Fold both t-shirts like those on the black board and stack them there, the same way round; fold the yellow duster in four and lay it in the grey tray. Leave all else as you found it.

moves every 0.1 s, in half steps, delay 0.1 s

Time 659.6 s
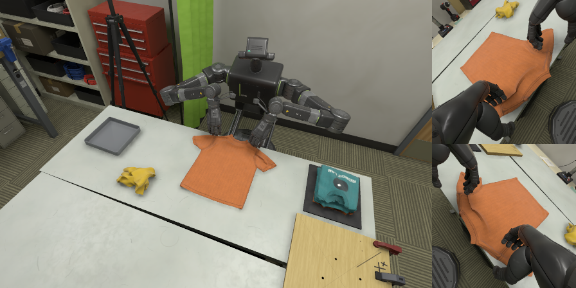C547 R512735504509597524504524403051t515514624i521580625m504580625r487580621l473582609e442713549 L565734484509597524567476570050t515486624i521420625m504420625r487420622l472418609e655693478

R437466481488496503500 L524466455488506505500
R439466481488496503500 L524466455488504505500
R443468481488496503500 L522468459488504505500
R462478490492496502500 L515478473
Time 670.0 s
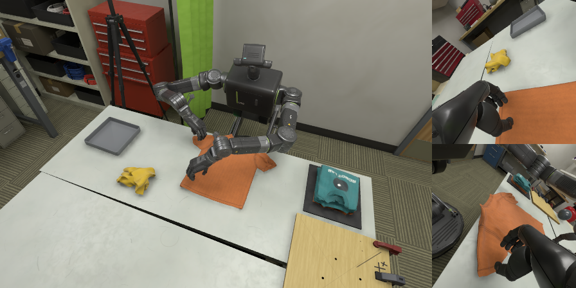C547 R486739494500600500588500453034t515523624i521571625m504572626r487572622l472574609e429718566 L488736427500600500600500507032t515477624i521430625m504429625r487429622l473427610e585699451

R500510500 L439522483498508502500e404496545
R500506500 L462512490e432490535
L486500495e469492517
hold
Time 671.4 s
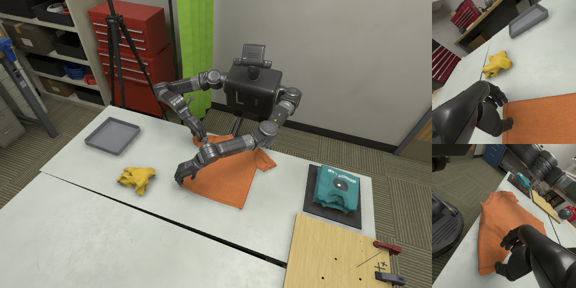C547 R485741494500600500588500453034t515523624i521571625m504572626r487572622l472574609e429719566 L476741423500600500600500502032t515477624i521430625m504429625r487429622l473427610e568699458

hold
R500508502 L502508504
R500518502 L500518504
R500526502 L498524504
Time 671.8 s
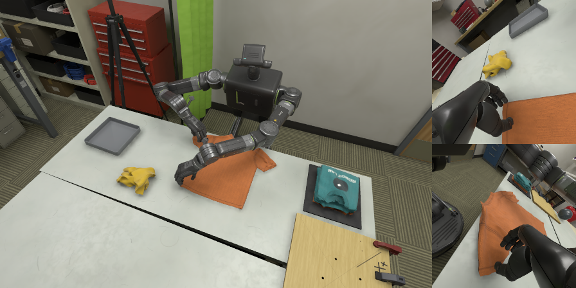C547 R486742494500600500588500453034t515523624i521571625m504572626r487572622l472574609e429719567 L476742424500600500600500502032t515477624i521430625m504429625r487429622l473427610e568699458

R500524502 L496522504
R500520502 L500518504
R502516502 L502516502
R502512500 L504512502
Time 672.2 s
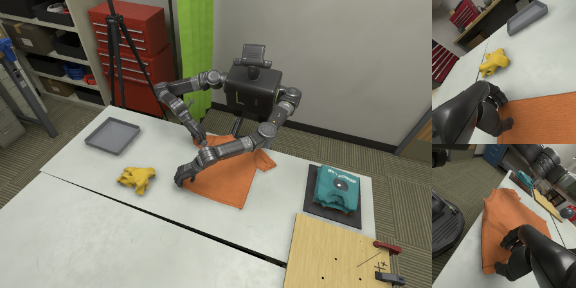C547 R485747494500600500588500453034t515523624i521571625m504572626r487572622l472574609e429720569 L475747424500600500600500502032t515477624i521430625m504429625r487429622l473427610e567702459

R502512500 L504514502
R502512500 L504512502
R502512502 L504512500
R502506502
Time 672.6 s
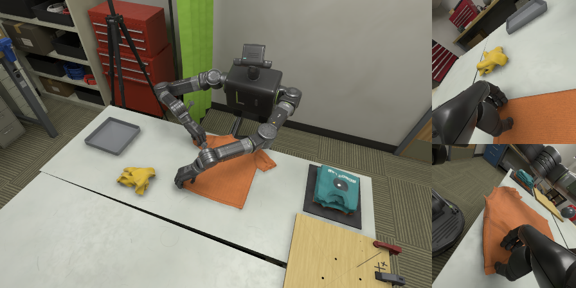C547 R485750494500600500588500453034t515523624i521571625m504572626r487572622l472574609e429721569 L475750424500600500600500502032t515477624i521430625m504430625r487429622l473427610e567704459

R502502502 L504502502
hold
L502502502
hold
Ri501501500
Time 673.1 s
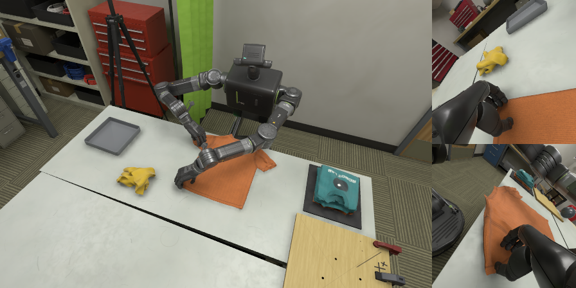C547 R485750494500600500588500453033t515523624i521571625m504571625r487572622l472574609e429722570 L475750424500600500600500502032t515477624i521430625m504430625r487429622l473427610e567704459

hold
R502502500t500504500i500495500m500495500r500495500l500495500 L504502502t500495500i500505500m500504500r500506500l500504500
R506502498i500495500 L508502502
R508502498t500504500i500495500m500495500r500495500l500495500 L510502502i500505500m500504500r500506499l500504500
R508502498t500504500i500495500m500495500r500495500l500495500 L510502502t500496500i500505500m500504501r500506499l500505500
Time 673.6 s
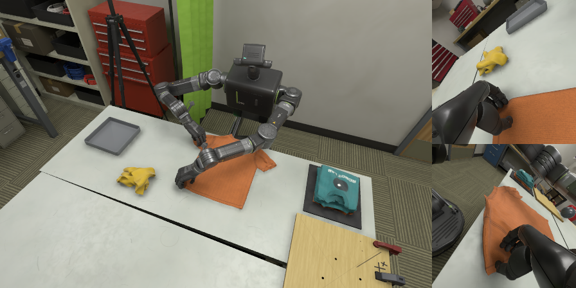C547 R486750494500600500588500453027t515525624i521567625m504567625r487568622l472569609e430722569 L475750424500600500600500502024t515473624i521434625m504434625r487434622l473430610e567704459

R508502498t500504500i500495500m500495500r500495500l500495500 L510502502t500496500i500505500m500504501r500506500l500505500
R508502498i500495500m500495500r500495500l500495500 L510502502i500505500m500504500l500505500
R508502498t500504500i500495500m500495500r500495500l500495500 L510502500t500496500i500505500m500505500r500505500l500506500
R508502498t500504500i500495500m500495500r500495500l500495500 L510502500t500496500i500505500m500504500r500505500l500506500
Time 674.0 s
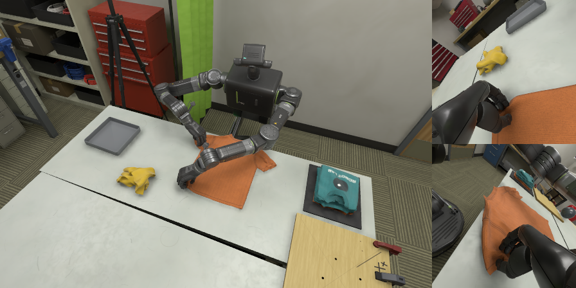C547 R487750493500600500588500453017t515529624i521561625m504561625r487562622l472563609e430722568 L477750424500600500600500502014t515469624i521440625m504439625r487440622l473436610e570704458

R508502498t500504500i500495500m500495500r500495500l500495500 L510502502i500505500m500504500r500505500l500506500
R508502498t500504500i500495500m500495500r500495500l500495500 L510502502t500496500i500505500m500504500r500505500l500506500
R508502498t500505500i500495500m500495500r500495500l500495500 L510502502t500496500i500506500m500504500r500506500l500506500
R508502498i500495500m500495500r500495500l500495500 L510502502t500496500i500506499m500504500r500506500l500506500
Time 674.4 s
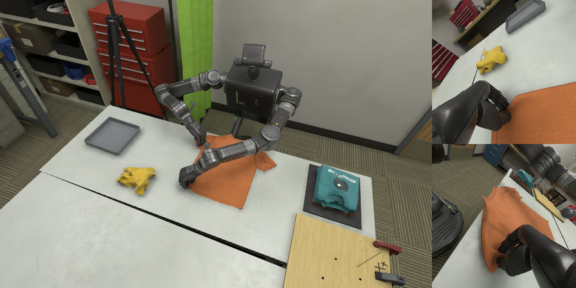C547 R488750493500600500588500453007t514533624i521555626m504555625r487556622l472557609e430723567 L478750424500600500600500502005t515464624i521445626m504444625r487447622l472444610e571705457

Rt501505500i500494500m500495500r500495500l501495500 L510502500t500495500i500507498m500504500r500505500l500506499
Rt501505500i500494499m500495500r500494500l501495500 Lt500494500i500506498m500504500
R504502500t501506500m500495500 Lt501498499i500503499m500505500
Rt500504499i500498499m500498499 Li500502500m500505500
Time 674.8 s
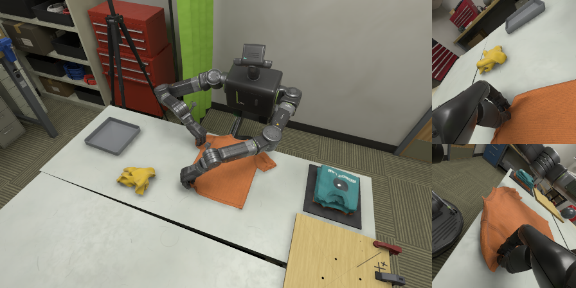C547 R488750492500600500588500453000t515536625i521550626m504550626r487549622l473551609e430723566 L479750424500600500600500502001t514463625i522447626m504447626r487452622l472450609e573705456

Rt502515495i499491497m500496498l500499500 Lt501495498i499502499m500502499
Rt503527489i498485493m501493496 Lt502482495i499508497m500502498
Rt504535484i497481491m501490495 Lt503471489i498514494m500504497
Lt504464484i498518492m501508496
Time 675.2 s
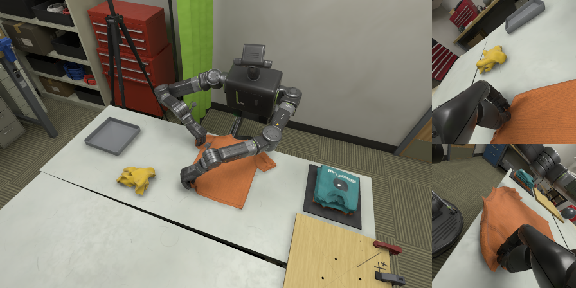C547 R489750492500600500588500453000t514538625i520550625m504549626r487547622l473549609e430723566 L479750424500600500600500502000t515463625i521447626m504449625r487453622l472451609e573705456

hold
Rm502491495
Lm500509495
R502500502 Li496519491
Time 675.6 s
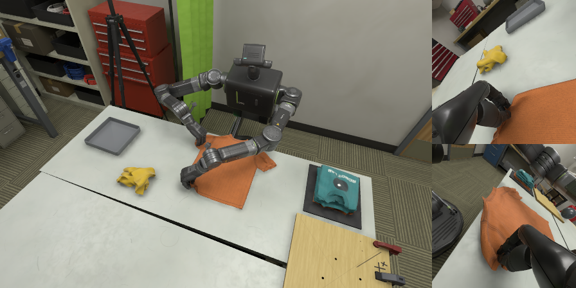C547 R489750492500600500588500453000t514539625i522549625m504548626r487547622l473549609e430723566 L479750424500600500600500502000t515462625i523447626m505448626r487452622l472451609e573705456

R506490500502500502500m501490495 L504500502502500502500
R512476499502500504500 L506496500502500504500
R516464497502500506500 L508492500502500506500m501510495
R516460497502500508500 L510488500502500508500
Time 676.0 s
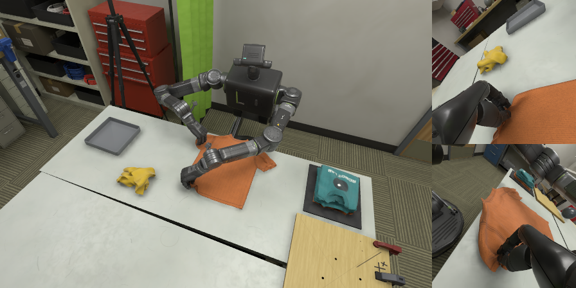C547 R490748492499600501588502453000t515539625i522549625m506549626r487547622l473549609e430723564 L479750424499600501600501502000t515461625i524447626m504447626r487452622l472451609e574705456

R516460497504500508500 L510484500504500508500
R516460497504500506500 L510484498504500506500
R522462493504500508500 L510486498504500508500
R529466489504500510500 L512488499504500510500e520504493
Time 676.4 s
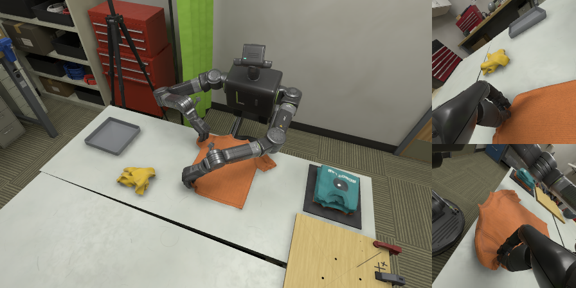C547 R492740491494600503588507453000t515539625i522549625m506549626r487547622l473549609e431721556 L480747423494600503600506502000t515461625i524447626m504447626r487452622l472451609e577706454

R537468488503500512500 L512490499505500514500e522506491
R537468488506500510500t504532484 L514488495505500514500e522508491
R537470488506500510500 L512490497505502512500
R535470488504500510500 L512490497505500512500
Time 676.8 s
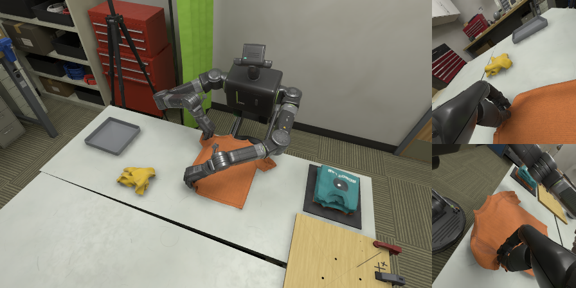C547 R498734489487599506587515453000t515539625i522549625m506549626r487547622l473549609e433718544 L482745423485599506599515502000t515461625i524447626m504447626r487452622l472451609e582706452

R524478491502500508500 L508492500504500508500
hold
hold
hold
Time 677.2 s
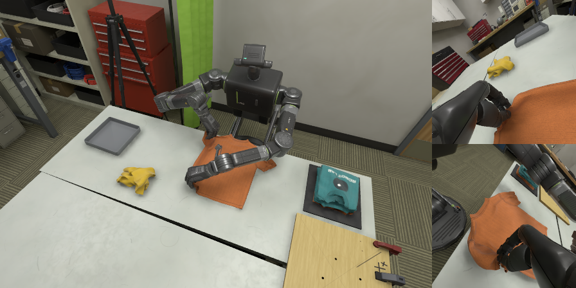C547 R502731487482598507586519454000t515539625i522549625m506549626r487547622l473549609e436715536 L483744422481598508598519503000t515461625i524447626m504447626r487452622l472451609e585708451

hold
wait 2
R518496495502500504500 L508496498504500508500
R535492488504500508500 L512494497507500516500
R545490484504500510500 L516494493509500520500
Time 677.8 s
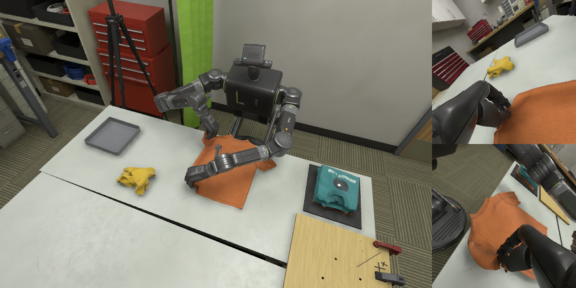C547 R502731487482598508586520453000t515539625i522549625m506549626r487547622l473549609e437715535 L483744422480598509598520503000t515461625i524447626m504447626r487452622l472451609e586709451

R545490484504500510500 L516492493509500520500
R543490484504500508500e531478449 L514492495509500522500
R543490486504500508500 L514492495507500520500
R541498486504500508500 L514496495507500518500
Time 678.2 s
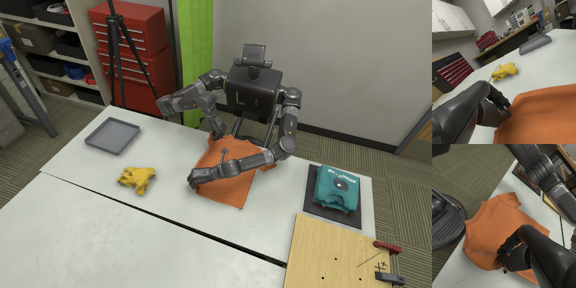C547 R510729483476596511585527454000t515539625i522549625m506549626r487547622l473549609e443711524 L485743421466593515594533504000t515461625i524447626m504447626r487452622l472451609e591715450

R539506488502500508500 L512496495505500514500
R535512488502500508500 L512500497505500512500
R535512488502500508500 L512500499505500512500
R535512488502500506500 L514500499505500512500
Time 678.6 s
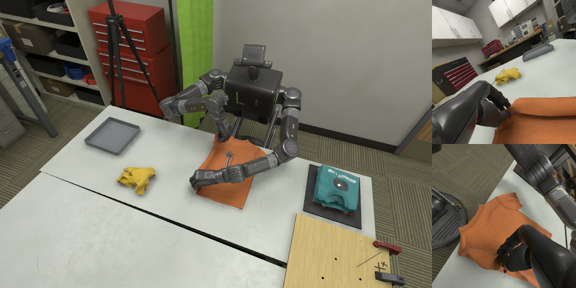C547 R517730481470595513583532455000t515539625i522549625m506549626r487547622l473549609e449709516 L487742420457588518590543506000t515461625i524447626m504447626r487452622l472451609e595720450

R537512488502500506500 L514500497505500514500
R535512488502498506500 L512500497505500512500
R535514488504500508500 L510500498505500512500
R531518489504500506500 L510500498503500512500
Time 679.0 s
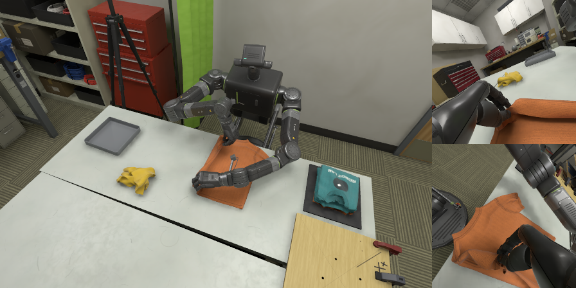C547 R524733478466593514582537456000t515539625i522549625m506549626r487547622l473549609e455708509 L489743419449583522586550508000t515461625i524447626m504447626r487452622l472451609e598724451

R528522491502500506500 L512504499505500512500
R526526491502500506500 L512504497505500512500
R526528491502500506500 L510504498505500512500
R524528491502500506500 L510504498505500512500
